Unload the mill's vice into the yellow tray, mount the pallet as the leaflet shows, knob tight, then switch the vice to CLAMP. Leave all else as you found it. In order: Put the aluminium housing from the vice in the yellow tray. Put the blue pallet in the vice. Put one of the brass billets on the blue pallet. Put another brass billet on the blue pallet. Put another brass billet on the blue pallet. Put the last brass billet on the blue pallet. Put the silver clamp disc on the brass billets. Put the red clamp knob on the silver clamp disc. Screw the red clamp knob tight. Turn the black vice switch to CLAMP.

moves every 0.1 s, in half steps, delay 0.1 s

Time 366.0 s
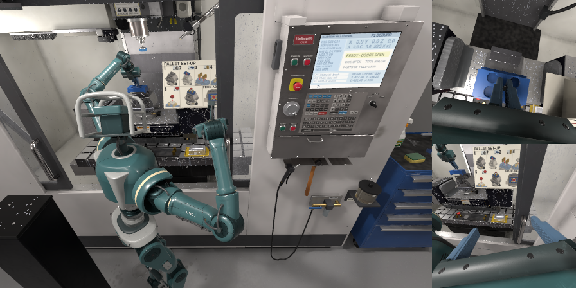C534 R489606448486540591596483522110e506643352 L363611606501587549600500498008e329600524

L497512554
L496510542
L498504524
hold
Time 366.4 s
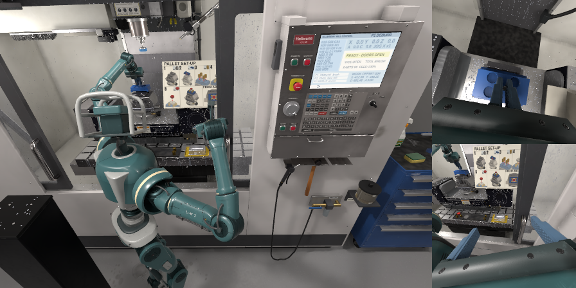C534 R489606448486540591596483522110e506643352 L362614616501587549600500498008e335602529

L500494498502500500500
hold
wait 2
L500498496
L500496496
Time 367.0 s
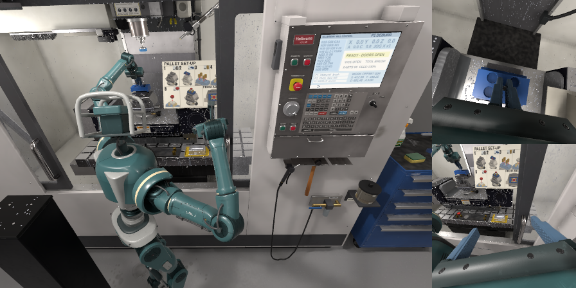C534 R489606448486540591596483522110e506643352 L362613616501587550600500498008e334601529

hold
hold
hold
L498504496
L498512496500498500500
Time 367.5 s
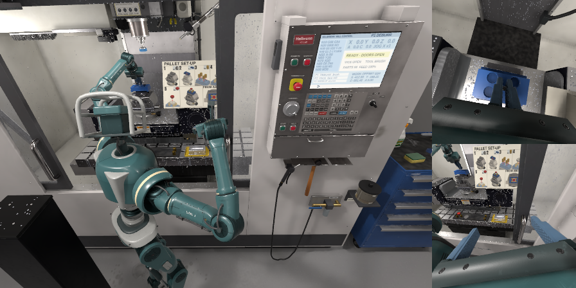C534 R489606448486540591596483522110e506643352 L362613616501587550600500498008e334602529

L498516498
L498516498
L500508498
hold
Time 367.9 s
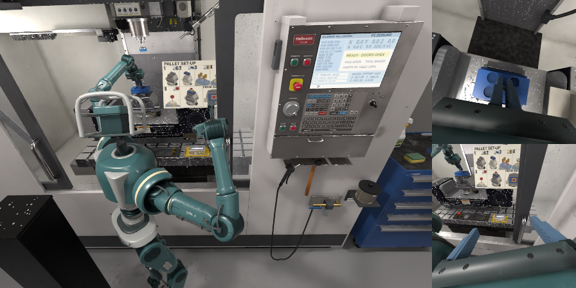C534 R489606448486540591596483523110e506643352 L362617615501587550600500499008e331603528

hold
L500500500502500500517
hold
hold
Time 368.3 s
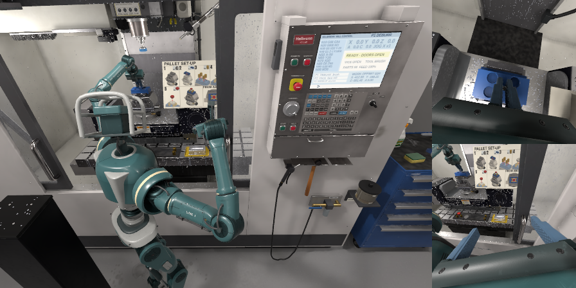C534 R489606448486540591596483522110e506643352 L362617615500586550600500499013e331603528

hold
hold
hold
L501488492
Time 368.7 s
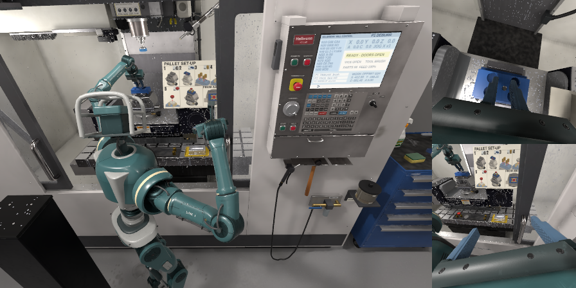C534 R489606448486540591596483522110e506643352 L362617615500586550600500499025e331603528

L500468476
L499456452500496500512
L495460425500490500500
L490488413500482500500
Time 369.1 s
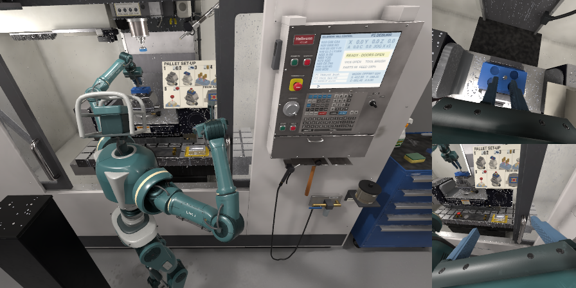C534 R489606448486540591596483522110e506643352 L362609606499586551600500502034e328600523

L484530414502474500500
L481568424502468500500e430538473
L482588434502466500500
L483594442500466500500
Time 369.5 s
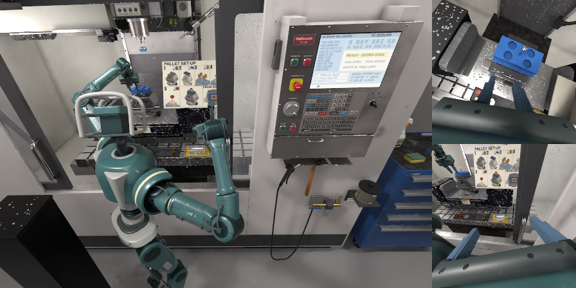C534 R489606448486540591596483523110e506643352 L358620589488585552597500523037e314606516

L485596446500466502500e464520473
L485598450500468502500e473510469
L482600452502468502500
L484600456502468502500
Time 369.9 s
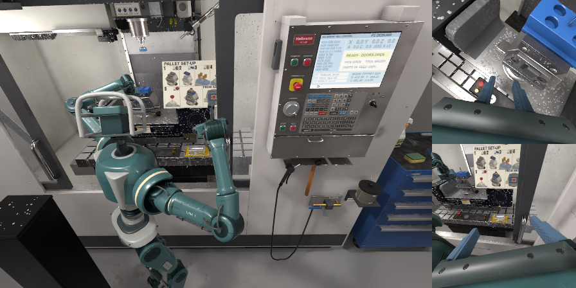C534 R489606448486540591596483522110e507643352 L355641578475584549589500545037e307611511

L484600460500468502500
L486600460500470502500
L486600460502470502500
L485602462502470502500
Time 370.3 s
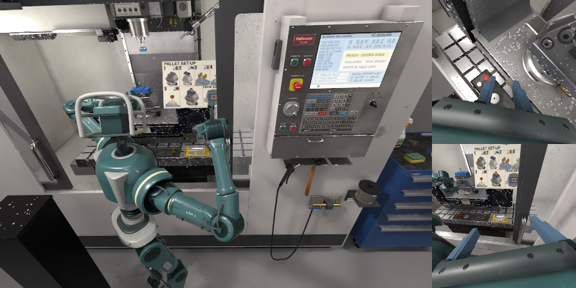C534 R489606448486540591596483522110e507643352 L351663570464583543577500564037e305613511

L487604467502470502500
L489604469502472502500
L487604471502474502500
L489604473502478502500
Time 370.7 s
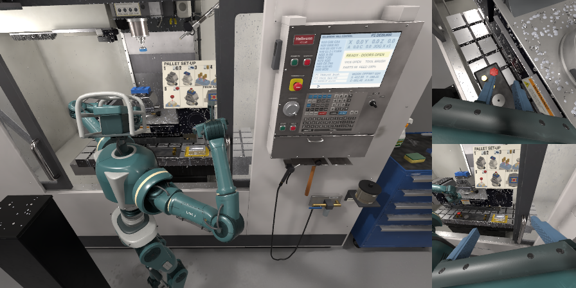C534 R489606448486540591596483522110e507643352 L349685563455582536562500579037e307616517

L490606477500480502500
L492592481500484502500
L495570487500490502500
L497544492500494500500
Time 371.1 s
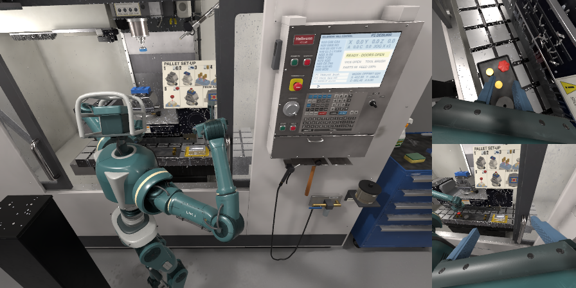C534 R489606448486540591596483522110e507643352 L347705559450581530552500585037e310625527

hold
L500502500
hold
hold
L500500500
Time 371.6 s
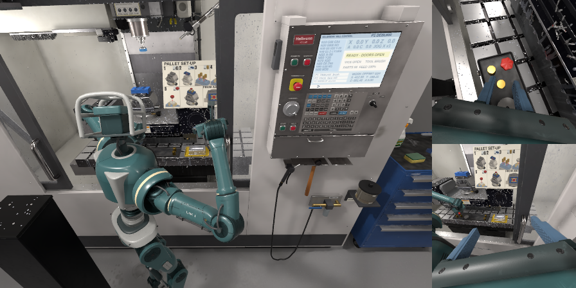C534 R489606448486540591596483522110e507643352 L347707559450581530551500586037e310627528

L500504500
L498520498
L496538496
L498546498
L498542498
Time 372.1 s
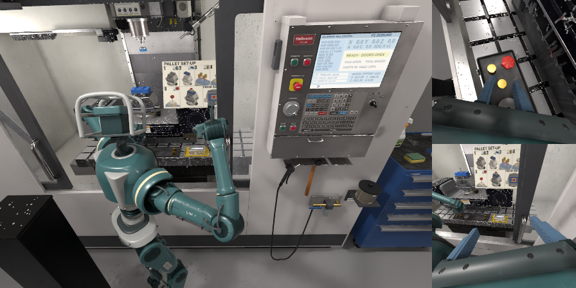C534 R489606448486540591596483522110e507643352 L347713558450581530551500586037e311630530

L500524498
L500508498
hold
L500500500500500500464
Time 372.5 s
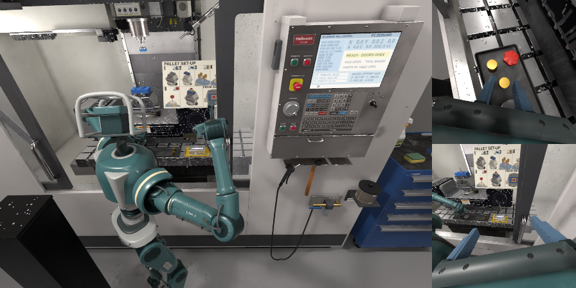C534 R489606448486540591596483522110e507643352 L347717558450581530551500586037e311633531

hold
hold
hold
hold
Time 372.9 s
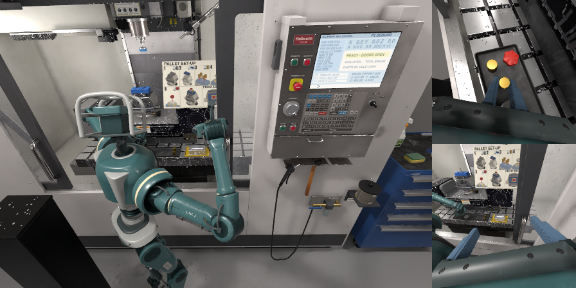C534 R489606448486540591596483522110e507643352 L347717558450581530551500586021e311633531

hold
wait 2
L500476500
L500450502
L502428504
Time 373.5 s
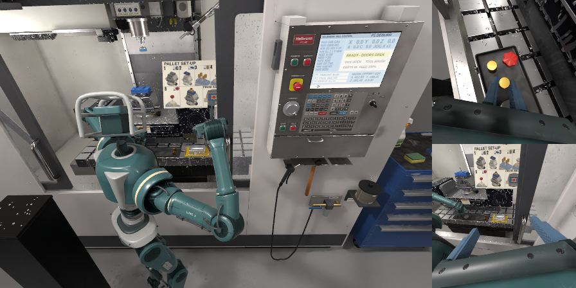C534 R489606448486540591596483522110e507643352 L346712558450581530551500586021e310629529

L501412510
L499404514500502500500
L500398518
L500398522500502500500
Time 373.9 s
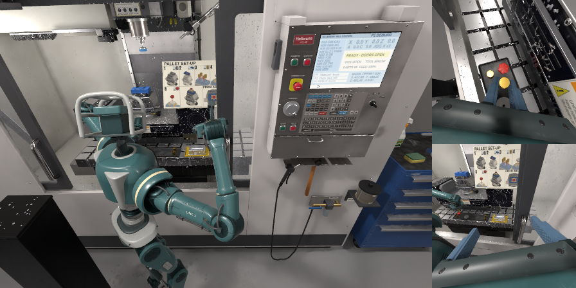C534 R489606448486540591596483522110e507643352 L347692561450581530552500585021e308619521

L500398526500504500500
L499400528500504500500
L499398530500504500500e511452469
L499400530500504500500e517448471
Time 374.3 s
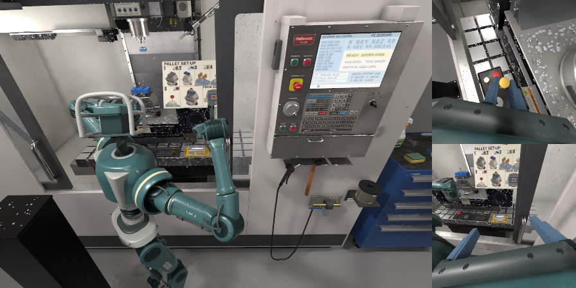C534 R489606448486540591596483522110e507643352 L346670567451581531554500584021e308612514

L501402530502504500500
L499402534502504500500
L499400536500504500500
L501404536500504500500
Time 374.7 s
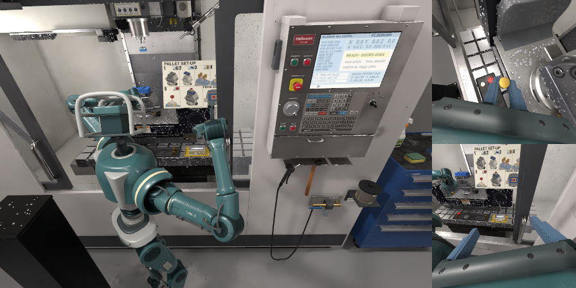C534 R489606448486540591596483522110e506643352 L346649574452581533557500582021e312605512

L500402538502504500500
L500402540502506500500
L502404544
L501408548502504500500
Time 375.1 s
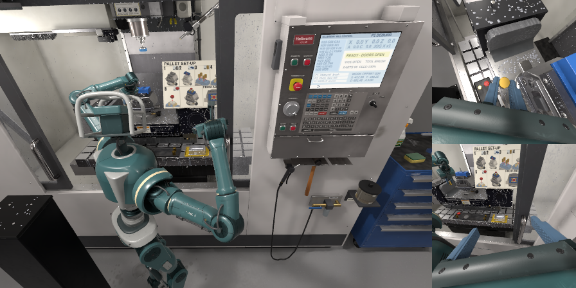C534 R489606448486540591596483522110e506643352 L346628582453581534559500581021e319598513

L505412555502506502500
L508420563502506502500e563480532
L511430575502504500500
L514456586
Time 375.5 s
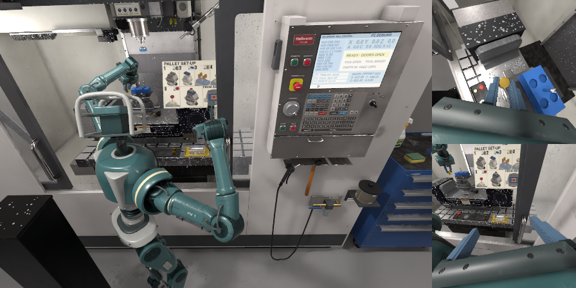C534 R489606448486540591596483522110e506643352 L348611596454582535562501579021e333593519

L518480590504502500500
L518504582
L519518570
L521522552
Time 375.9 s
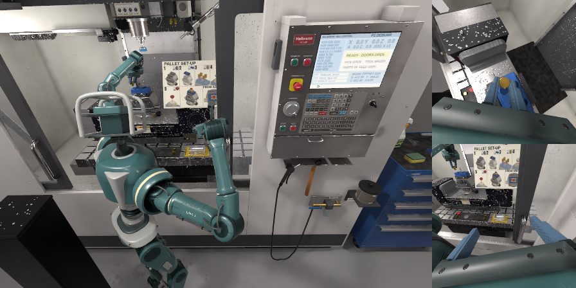C534 R489606448486540591596483522110e506643352 L352611613454581536562500578021e350596530

L523520534
L515510515
L504502504500502500500
hold
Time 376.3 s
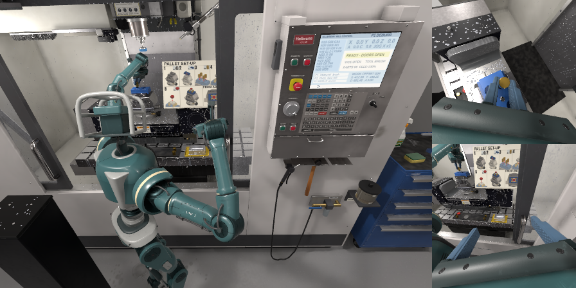C534 R489606448486540591596483522110e506643352 L355613617454581537562500578021e355598533

L498500500500500500500
hold
hold
L500510498
L500520496
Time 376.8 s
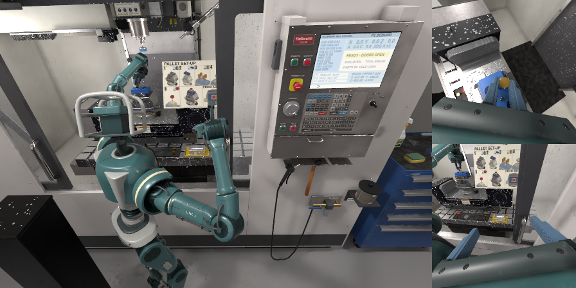C534 R489606448486540591596483522110e506643352 L355613617454581537562500578021e355598533

L500522496
L500518498
hold
L500504500
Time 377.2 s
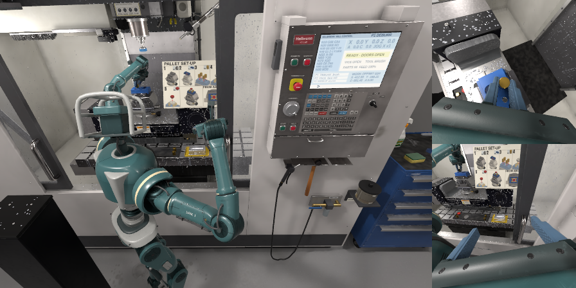C534 R489606448486540591596483522110e506643352 L355617617454581537563500578021e351598532

hold
hold
L500504500498500500514
L500504500498500500509
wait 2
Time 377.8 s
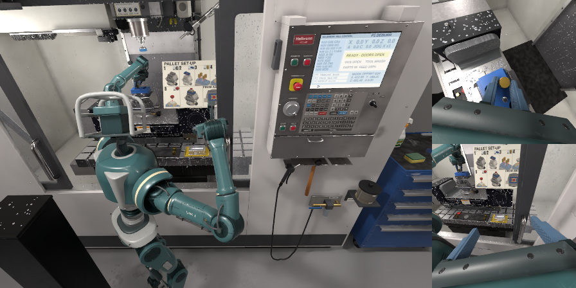C534 R489606448486540591596483522110e506643352 L355618617454581537563500578030e352598532

L507490495
L515472487
L531452475500500500506
L544442460
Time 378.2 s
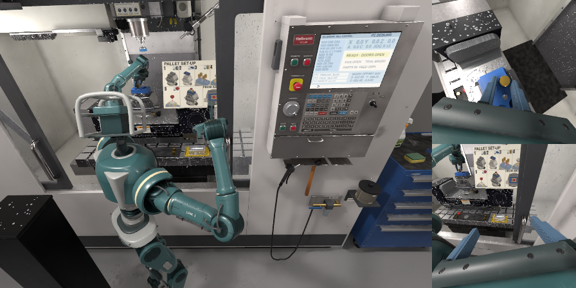C534 R489606448486540591596483522110e506643352 L357614615454581536563500578030e355596531

L554454443500506500500
L557482429500514500500e464468456
L554514421500522500500e431484463
L549542424500526500500e418502476
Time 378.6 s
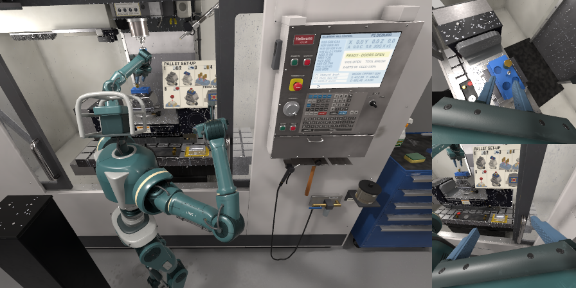C534 R489606448486540591596483523110e506643352 L369607602456581540568500573036e349591523

L547562430498528500500e423512483
L544574436498530500500e433518488
L542580440498532500500
L540584443498532498500
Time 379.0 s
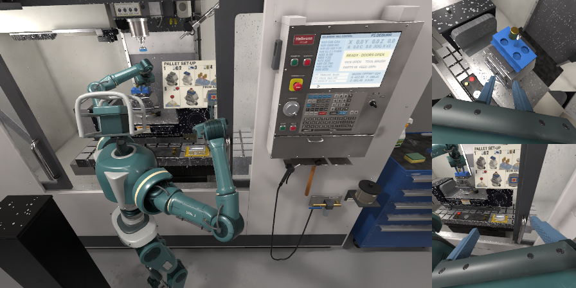C534 R489606448486540591596483523110e507643352 L378620587466580549582500557036e335594520

L539588449498530498500
L540590456500530500500
L544592458500532500500
L546590460498532500500e486530523
